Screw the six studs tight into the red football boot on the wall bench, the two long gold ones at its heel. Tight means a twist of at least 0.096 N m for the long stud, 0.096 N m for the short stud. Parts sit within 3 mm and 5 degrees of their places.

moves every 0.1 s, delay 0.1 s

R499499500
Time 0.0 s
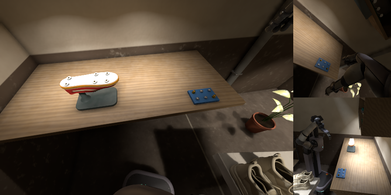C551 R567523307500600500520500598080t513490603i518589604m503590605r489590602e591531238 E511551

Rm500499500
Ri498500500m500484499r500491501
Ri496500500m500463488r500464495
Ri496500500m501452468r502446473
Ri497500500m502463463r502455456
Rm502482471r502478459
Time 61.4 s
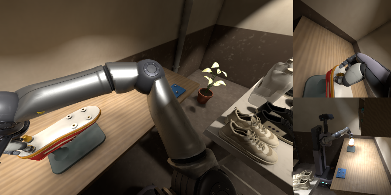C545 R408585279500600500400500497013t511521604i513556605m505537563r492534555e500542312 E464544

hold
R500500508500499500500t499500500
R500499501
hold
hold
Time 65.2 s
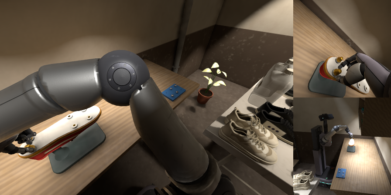C545 R408584284500600500461500592012t504521603i515554605m505538553r492535548e488527288 E464544

R521465515500509500500t506499501i498503501m500500505r500499505
R536467525500512500500t504500500i499500500m500500505r500499504
R550476535500514500500t503500500r500500503e544484515
R558486541500515500500m500499503
R561495544500515500500m500500501
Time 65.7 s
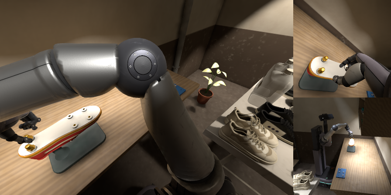C545 R419572292500600500474500596017t512518604i513560605m505537561r492534555e501522291 E464544

R562502544500515500500m500500501
R562507545500515499500
R562510544500515499500
R561512544500515499500
R561513544500515499500
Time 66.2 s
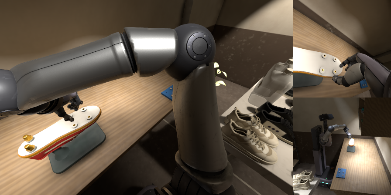C545 R443573309500600500493500600017t512518604i513560605m505537562r492534555e521521299 E464544

R561515544500515499500
R561516543500515500500
R560517543500515500500
R560518543500515500500
R560519543500515499500
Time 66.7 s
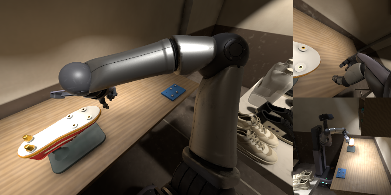C545 R466579326499600500513500599017t512518604i513560605m505537562r492534555e541528305 E464544

R560520543500515499500
R559521542500515499500
R559522542500515499500
R559522542500515499500
R559523542501515500500
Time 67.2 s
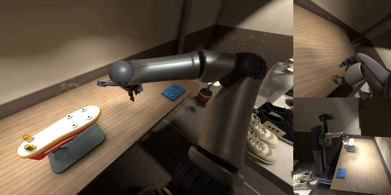C545 R490587342500600499532501595017t512518604i513560605m505537562r492534555e558540307 E464544

R559523542501515500500
R558525542501515499500e532545501
R558525542500515499500e528547501
R558527542500516499500e524546500
R558527542500515499500e520542498
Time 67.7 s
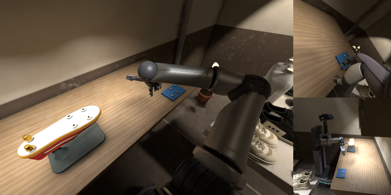C545 R512597359499600499550501586017t512518604i513560605m505537562r492534555e571556307 E464544

R558528541501515499500e516538497
R555528539501515499500e512531497
R551528537501515499500
R543526531501514499500
R533522524501511500500
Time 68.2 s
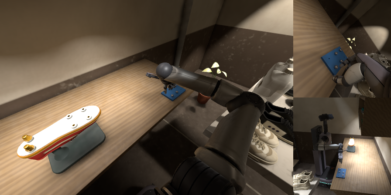C545 R534607374500600499567501575017t512518604i513560605m505537562r492534555e575567306 E464544

R521515515501507500500
R511508507500504500500
hold
hold
hold
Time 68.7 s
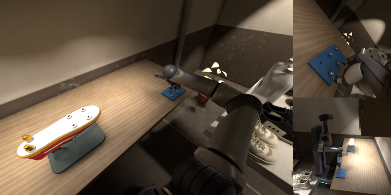C545 R541612379500600499573501569017t512518604i513560605m505537562r492534555e575568306 E464544

hold
hold
hold
R498498500
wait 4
R501508499
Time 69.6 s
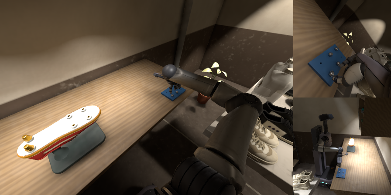C545 R541612379500600500573500569017t512518604i513560605m505537562r492534555e575567306 E464544

R502516498500501500500
R502522498
R501522498
R500519499
R499516499
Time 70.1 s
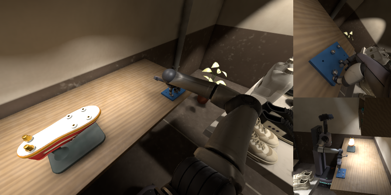C545 R541619379500600500573500568017t512518604i513560605m505537562r492534555e575569306 E464544

hold
hold
R500501499
hold
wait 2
R499501499500501500500t500504500i499496500
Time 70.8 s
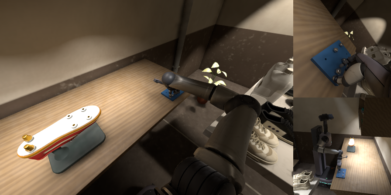C545 R541621379500600500573500568017t512518604i513560605m505537562r492534555e575569306 E464544

hold
Rt500504500i500496500
R500501499500501500500t500504500i500495500
hold
Rt500503500i501495500
Rt500503500i501494500
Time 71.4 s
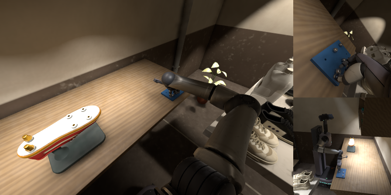C545 R541621379500600501574500567010t513524604i512556606m505537562r492534555e575569306 E464544

R499501499t500503500i501494500
Rt500501500i501494500
Rt500498500i501493499
Rt500502500i500495499
Rt501508498i501492497m500500499r500500499
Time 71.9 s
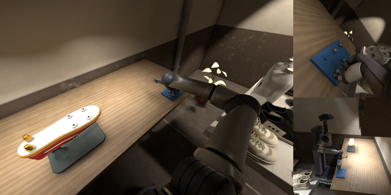C545 R541621379500600501574500567007t513524605i513552606m505537562r492534555e575569306 E464544

Rt501514496i501490496m500500497r500500497
R499501499499499500500i502489496
Rm500500497
Ri502488496m500500497r500500498
R500501499500499500500r500500498
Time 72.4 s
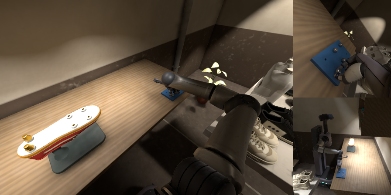C545 R541621379500600500574500568005t513526604i513551605m505537559r492534552e575569306 E464544

Rm500500497r500500498
hold
Rm500500498r500500498
Rm500500498
R499500500
R499495499m500500498r500501498
